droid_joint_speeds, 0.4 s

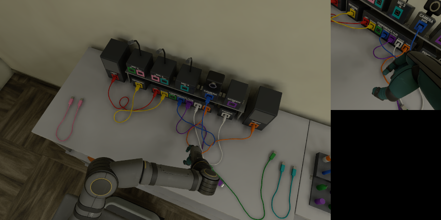R joints -3 49 -67 92 87 85 -82, 474 -213 77, -3 35 -94, 99 12 1, 20, tips 13 17 104, 13 62 105, 5 36 62. Torso joints 494. Base. Camera 233 -233 1000, 39 17 -91, 37 -93 -1

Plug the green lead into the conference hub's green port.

[0.51, 0.17, 0.13, -0.19, 0.25, 0.12, 0.40, 0.76, 0.000, 0.000, 0.000, 0.000, 0.000, 0.000, 0.000, 0.000, 0.000, 0.001, 0.000, 0.000, 0.000]
